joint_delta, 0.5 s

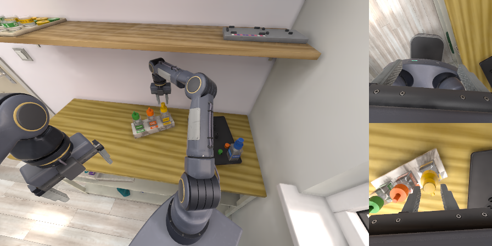R joints 45 41 36 55 -42 85 37, 516 -522 203, 0 0 -100, -79 -61 0, 39. L joints -58 19 -7 89 -10 89 53, 308 -25 369, 0 0 -100, 0 -100 0, 110. Torso joints 557. Base. Head -54 47. Camera 20 -66 730, 40 -55 -74, -81 -59 0

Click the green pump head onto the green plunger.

R633366518710561408426500 B500500500 E501500
